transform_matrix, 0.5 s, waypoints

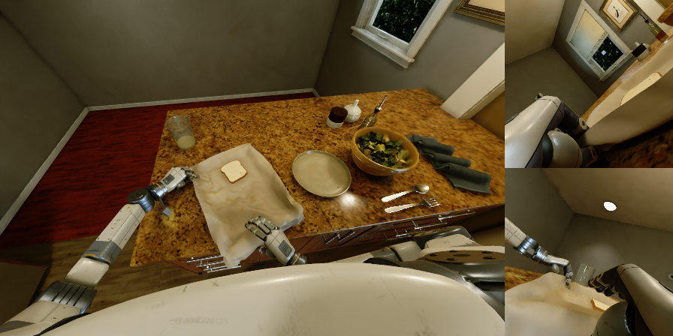R 282 -44 974, 53 60 -60, 59 25 77, 95, tips 15 -9 124, 21 101 126, 4 102 125, -12 103 122, -28 102 104. L 595 189 951, 50 -46 -74, -46 58 -67, 0, tips 14 -41 124, 22 -50 125, 5 -49 127, -12 -47 122, -27 -49 110. Base. Head -9 53. Camera 123 -12 1598, 59 -10 -80, -16 -99 0
right matrix: -0.612 0.590 0.527 0.282 0.760 0.254 0.599 -0.044 0.220 0.766 -0.604 0.974; gripper: 0.095; thumb: 0.015 -0.009 0.124; index: 0.021 0.101 0.126; middle: 0.004 0.102 0.125; ring: -0.012 0.103 0.122; little: -0.028 0.102 0.104
left matrix: -0.735 -0.460 0.497 0.595 -0.673 0.580 -0.459 0.189 -0.077 -0.672 -0.736 0.951; gripper: 0.000; thumb: 0.014 -0.041 0.124; index: 0.022 -0.050 0.125; middle: 0.005 -0.049 0.127; ring: -0.012 -0.047 0.122; little: -0.027 -0.049 0.110
base: 0.000 0.000 0.000
head: -0.159 0.926

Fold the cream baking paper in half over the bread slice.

right matrix: -0.612 0.590 0.526 0.300 0.760 0.254 0.599 -0.055 0.220 0.766 -0.604 0.980; index: 0.021 0.102 0.126
left matrix: -0.736 -0.460 0.497 0.594 -0.673 0.580 -0.459 0.188 -0.077 -0.672 -0.737 0.951; thumb: 0.018 -0.063 0.115; index: 0.020 -0.037 0.120; middle: 0.005 -0.041 0.123; ring: -0.012 -0.048 0.122; little: -0.028 -0.050 0.110
head: -0.161 0.926
